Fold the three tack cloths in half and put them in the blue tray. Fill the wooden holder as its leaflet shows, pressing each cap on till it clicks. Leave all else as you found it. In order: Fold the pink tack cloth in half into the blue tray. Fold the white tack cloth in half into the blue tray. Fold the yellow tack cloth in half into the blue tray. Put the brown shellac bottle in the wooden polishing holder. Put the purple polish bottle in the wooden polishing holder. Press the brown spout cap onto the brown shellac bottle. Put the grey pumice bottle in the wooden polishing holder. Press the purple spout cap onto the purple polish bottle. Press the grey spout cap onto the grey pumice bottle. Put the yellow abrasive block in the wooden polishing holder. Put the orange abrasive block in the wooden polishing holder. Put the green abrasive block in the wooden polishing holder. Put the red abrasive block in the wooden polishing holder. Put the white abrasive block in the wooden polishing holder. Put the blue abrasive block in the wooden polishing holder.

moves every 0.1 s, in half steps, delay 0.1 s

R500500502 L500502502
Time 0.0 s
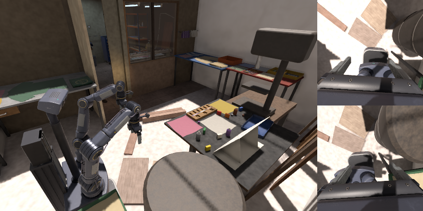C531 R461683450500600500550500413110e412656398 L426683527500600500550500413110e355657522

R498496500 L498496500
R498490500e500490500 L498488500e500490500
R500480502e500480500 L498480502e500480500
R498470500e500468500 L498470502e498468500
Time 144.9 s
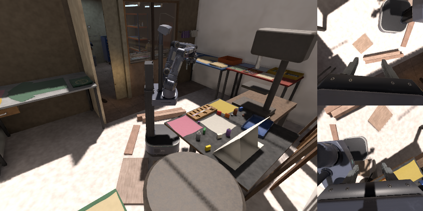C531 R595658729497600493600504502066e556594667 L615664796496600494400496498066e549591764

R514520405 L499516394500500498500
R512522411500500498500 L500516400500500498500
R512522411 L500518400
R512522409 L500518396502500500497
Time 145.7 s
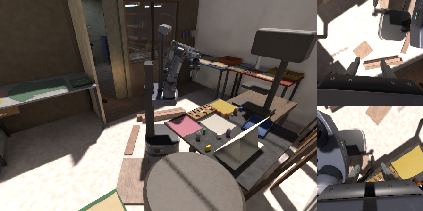C531 R601668690497600495600503502059e552587640 L615672753497600496400497497059e543588759

R512522411 L500518400502500500500
R514522407 L500518396
R514522411502500498497 L500516400500500498496
R514522409 L500518398
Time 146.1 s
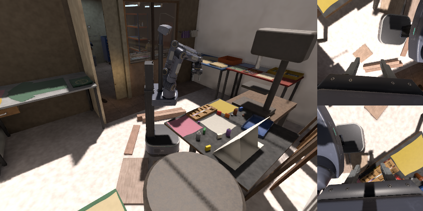C531 R604673672498600496600502502059e548587630 L616676732497600497400497497059e546588752

R512520411 L500518400500500500495
R511520413500500500500 L500518400
R512522411500500500497 L500518398500500498500
R512522411 L500518398e524508437
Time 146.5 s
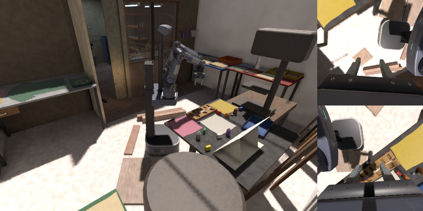C531 R607678653498600497600502502053e545587622 L616680711498600497400498497054e552588743

R512522411500500498500 L498518398500500498497
R512522411502500498500 L500518400
R514522411502500498497 L500518400502500500500
R514522411 L500518400
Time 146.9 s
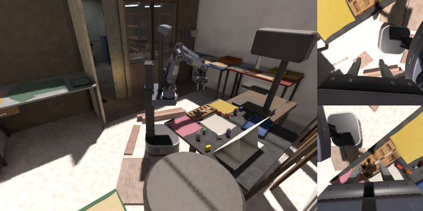C531 R610683634499600499600501502050e543588617 L617684689499600498400499497051e557591730

R513522413e512504499 L500518402500500498500
R511520415e516504499 L500516404
R511520413500498498500e522506495 L500518402500500498496
R512522411 L500518400
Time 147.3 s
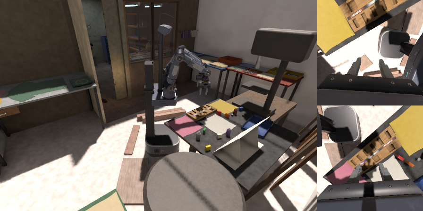C531 R614688613499600499600501503050e546589615 L617689666499600500400499497051e563598712

R512524411500500498496 L500518398500500498495
R513522413 L500518400
R511516425500500500500 L499516416
R505510454500500500500 L497508450500500500500e503530458
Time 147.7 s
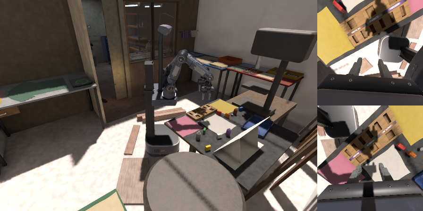C531 R616693596500600500600500503046e551591614 L618693647500600500400500497046e566605701

L499500488
hold
hold
hold
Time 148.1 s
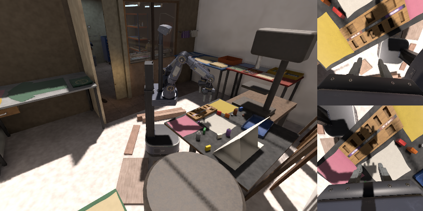C531 R617693593500600500600500503046e554592613 L618693643500600500400500497046e566608696

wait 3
R498496504 L500496502
R498494506 L502494502
hold
hold
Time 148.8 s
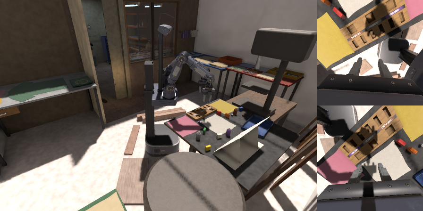C531 R617693593500600500600500503046e553592613 L618693643500600500400500497046e566608696

hold
B500500499
B502501494
B505502486
L498498502 B509504475
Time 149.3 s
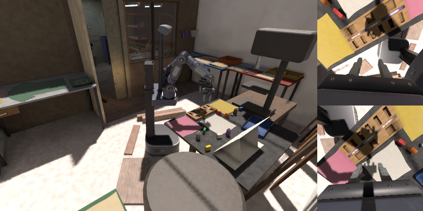C531 R616693592500600500600500501046e553592612 L618693641500600500400500499046e567608695

B513505465
B517506456
B520507447
B522509440
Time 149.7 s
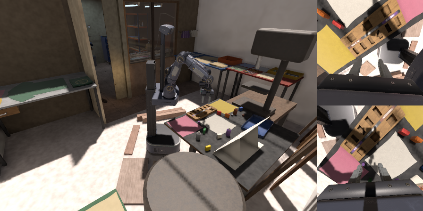C531 R611693584500600500600500491046e551592611 L619693633500600500400500509046e572608692

B525509432
B527510427
B529510422
B531511419
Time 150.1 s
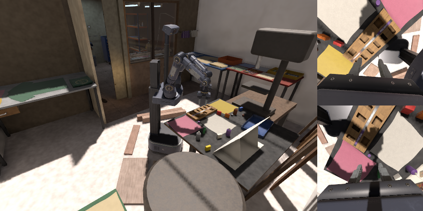C531 R599693570500600500596500471046e546592609 L616693616500600500404500529046e582608684

B532510416
B531510417
B530510417
B530511419
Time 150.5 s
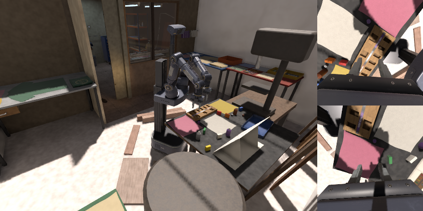C531 R578693555500600500584500446046e537592607 L607693595500600500416500554046e594608668

B529510421
B528510424
B526509432
B524509437
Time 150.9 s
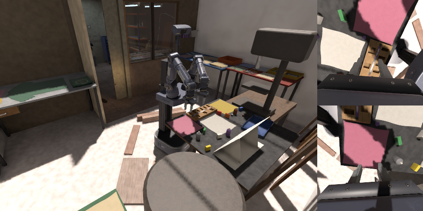C531 R561693548500600500572500431046e531592607 L598693582500600500428500569046e598608658

B520508445
B517506453
B514505463
B510504472
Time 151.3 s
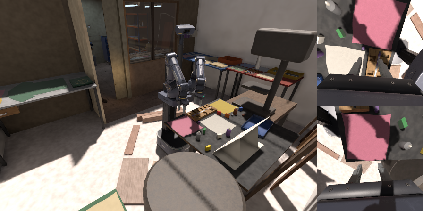C531 R546693545500600500560500420046e526592608 L588693572500600500440500580046e601608645

B506503482
hold
hold
hold
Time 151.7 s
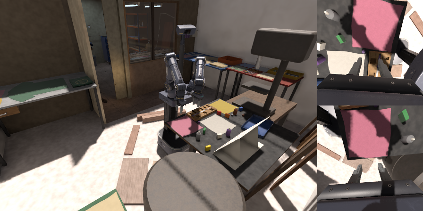C531 R543693545500600500557500418046e525592608 L586693570500600500443500582046e601608643

hold
hold
R500528504 L498528504
R498556504500502500500 L494556504500502500500
R496572504 L492574502
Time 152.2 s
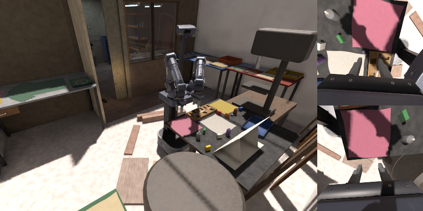C531 R543695545500600500557500418046e525592607 L586694571500600500443500582046e601609643

R496570504500502500500 L492572502500502500500
R498570506498502500500 L492572503498502500500
R498570506498502500500 L492570503498502500500
R498568504500502500500 L494570504500502500500
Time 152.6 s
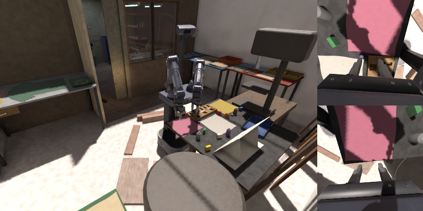C531 R542712545500600500556500417046e530597598 L584712570500600500444500583046e599616637

R496570504500502500500 L494572502500502500500
R496570504500502500500 L492570502500504502500
R496568506498502500500 L492568503
R498570506498504500500 L492572503498502500500
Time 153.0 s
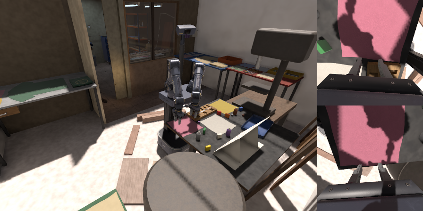C531 R542725545500600500555500416046e533603590 L582725570500600500446500584046e598621633

R498564504 L494566504498502500500e481540481
R498540502 L496538502e487526489
L498512502e496512494
hold
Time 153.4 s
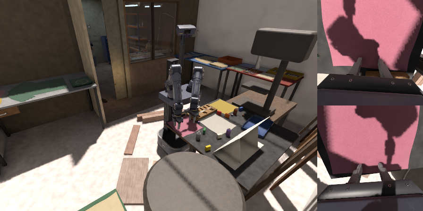C531 R541739546500600500553500415046e535610582 L581738570500600500447500585046e595629629

R502496502500500500500
hold
hold
R500502502 L502502502
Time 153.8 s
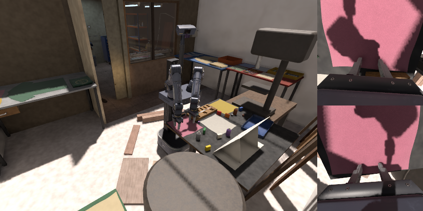C531 R541738546500600500553500415046e535610582 L581738570500600500447500585046e595629629

R500506502 L502506502
R500508502 L500510502
R500508502 L500510502
R500510504 L500510504
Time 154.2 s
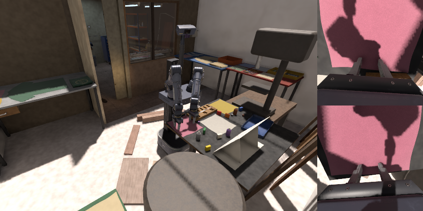C531 R541740546500600500553500415046e535611582 L581740570500600500447500585046e595630629

R500508504 L500508502
hold
R502502502
hold
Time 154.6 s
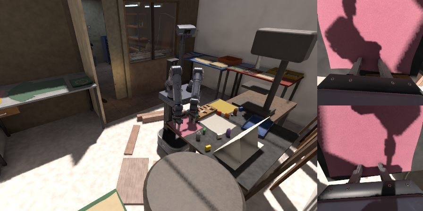C531 R541741546500600500553500415046e535612581 L581741570500600500447500585046e595631628

hold
R500502502500500500494 L500502502500500500493
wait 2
L500502502500500500504
hold
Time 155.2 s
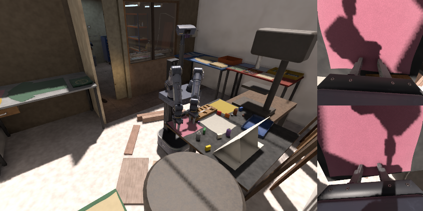C531 R541741546500600500553500415041e536612581 L581741570500600500447500585040e595631628

hold
R500502504500500500493 L500502504500500500494
hold
hold
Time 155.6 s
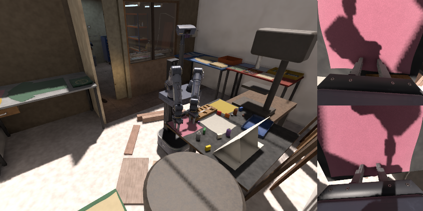C531 R541741546500600500553500415035e535612581 L581741570500600500447500585040e595631628

hold
hold
hold
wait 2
R502502502500500500493 L502502504500500500494
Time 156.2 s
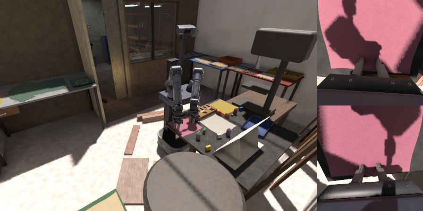C531 R541741546500600500553500415035e535612581 L581741570500600500447500585035e595631628

hold
hold
R500502504500500500504
hold
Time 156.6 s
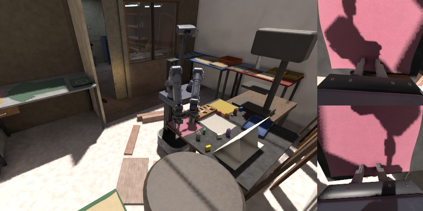C531 R541741545500600500553500415030e536612581 L580741570500600500447500585029e595631628

hold
R500502504500500500494 L502502504500500500493
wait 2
L502502504500500500504
hold
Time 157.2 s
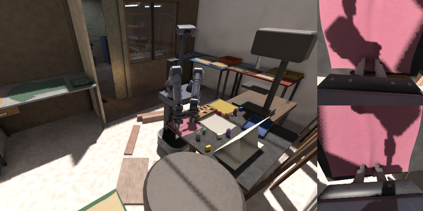C531 R541741546500600500553500415024e536612581 L581741570500600500447500585023e595631628

hold
R502502502500500500493 L502502504500500500494
hold
hold
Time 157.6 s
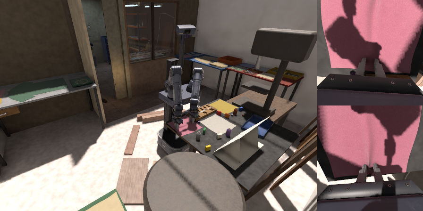C531 R541741546500600500553500415018e536612581 L581741570500600500447500585023e595631628

hold
hold
hold
R500502504500500500493 L500504502500500500493
hold
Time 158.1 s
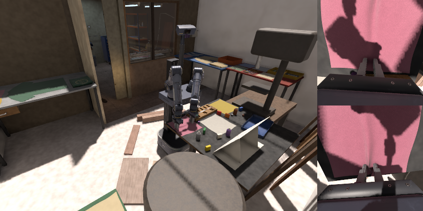C531 R541741546500600500553500415018e536612581 L581741570500600500447500585012e595631628

hold
R500502502500500500504
R500502502500500500496 L502502504500500500496
hold
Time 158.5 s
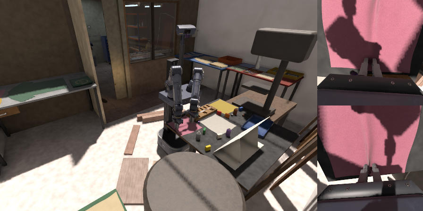C531 R541741546500600500553500415012e536612581 L581741570500600500447500585012e595631628

R500502502500500500496
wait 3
L502502504500500500495
hold
hold
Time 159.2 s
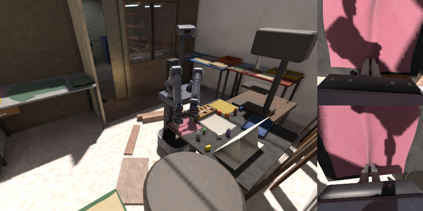C531 R541741546500600500553500415007e536612581 L581741570500600500447500585006e595631628

hold
hold
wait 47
L496494500
L492486498500500500540
